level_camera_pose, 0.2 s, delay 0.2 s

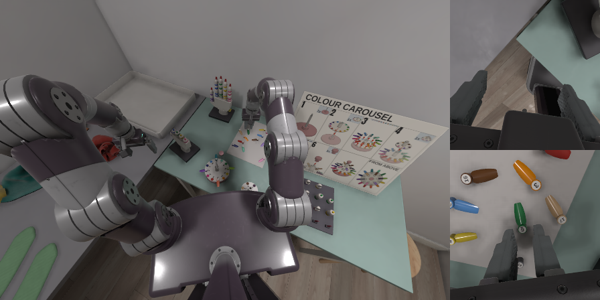R 141 709 576, -1 100 -1, -100 -1 -1, 23. L -358 564 321, 0 100 1, 99 0 14, 94. Base. Camera 747, 0 87 50, 100 0 0
R535677394499600499400499499023 L411641330500600501599500514094 B500500500

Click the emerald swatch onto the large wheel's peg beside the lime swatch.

R536678395500600500400500499023
